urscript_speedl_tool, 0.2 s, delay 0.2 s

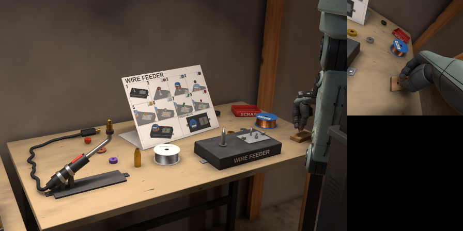R 546 607 1545, 0 100 0, -15 0 99, 0, tips 20 45 148, 31 64 150, 8 64 150, -13 50 68. Base. Camera 675, 1 35 94, 100 -2 0

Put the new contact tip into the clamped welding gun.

speedl(in_tool([0.000, 0.000, -0.058, 0.00, 0.00, 0.00]), a=5)
rq_move(255)
set_thumb([0.000, 0.000, 0.000])
set_index([0.000, 0.000, 0.000])
set_middle([0.000, 0.000, 0.000])
set_ring([0.000, 0.000, 0.000])
set_base([0.000, 0.000, 0.00])
